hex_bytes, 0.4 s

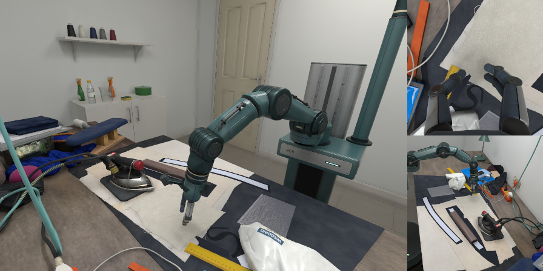R -37 416 460, -22 98 1, -6 -3 100, 30, tips 0 -23 122, 10 21 123, -10 22 123. Camera 485, 1 36 93, 100 -3 0

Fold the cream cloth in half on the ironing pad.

7EA7A97F67977D17F2B70800800800800800800800800800
